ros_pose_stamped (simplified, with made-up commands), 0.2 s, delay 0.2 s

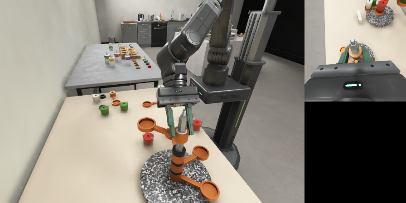R 492 550 222, 4 71 -71, 100 -6 0, 38. Camera 628 842 502, -16 -84 -51, -98 18 0
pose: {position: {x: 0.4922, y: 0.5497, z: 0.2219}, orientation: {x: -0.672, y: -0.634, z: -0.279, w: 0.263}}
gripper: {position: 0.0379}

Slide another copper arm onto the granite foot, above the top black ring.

pose: {position: {x: 0.4915, y: 0.5488, z: 0.1798}, orientation: {x: -0.672, y: -0.635, z: -0.278, w: 0.262}}
gripper: {position: 0.0499}
